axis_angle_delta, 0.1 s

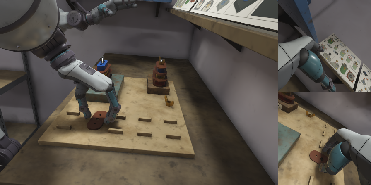R 528 -56 41, 4 1 -100, 99 -10 3, 43, tips 21 27 153, 30 89 154, 6 91 155. L 534 388 321, 73 -68 8, -62 -71 -34, 119, tips 21 13 152, 30 -130 154, 6 -130 154. Camera 651 -528 350, -1 90 -43, 100 5 7

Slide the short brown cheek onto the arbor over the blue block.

right position: 0.0 0.0 -0.6; rotation: 0.16 -0.21 -0.96 0.1; gripper: 4.4; thumb: 0.0 -0.1 0.0; index: 0.0 0.1 0.0; middle: 0.0 0.0 0.0
left position: 0.0 0.0 0.0
